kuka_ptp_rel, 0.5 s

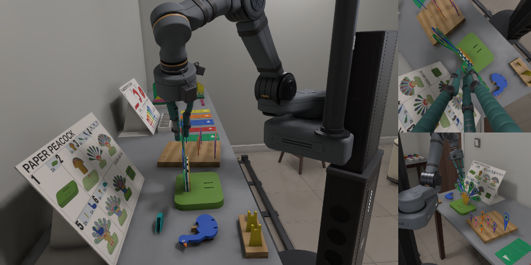R joints -64 -18 26 87 -47 98 -77, 260 442 233, 26 -27 -93, -72 -70 0, 17. Torso joints 723. Base. Camera -268 940 476, 64 -70 -32, -75 -66 -4

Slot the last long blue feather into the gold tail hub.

PTP_REL {A1 7.10, A2 1.60, A3 -11.26, A4 3.27, A5 -0.26, A6 3.69, A7 -10.89}
GRIP(25.3)
